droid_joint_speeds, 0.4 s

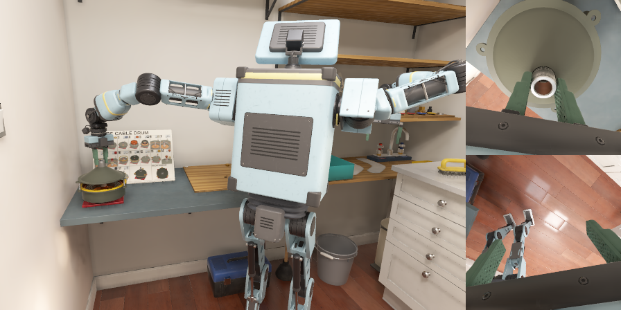R joints -20 116 29 126 108 -76 46, 326 -348 1117, 0 0 -100, 0 -100 0, 110. L joints 79 136 -118 60 124 -64 -12, -229 785 985, -1 0 -100, 97 -25 -1, 32. Torso joints 519. Base. Camera -1114 -288 1359, 88 41 -25, 43 -90 3

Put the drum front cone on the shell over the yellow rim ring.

[0.00, 0.00, 0.00, 0.00, 0.00, 0.00, 0.00, 0.00, 0.02, -0.01, -0.02, -0.01, 0.00, 0.01, 0.04, 0.84, 0.000, 0.000, 0.000, 0.000]
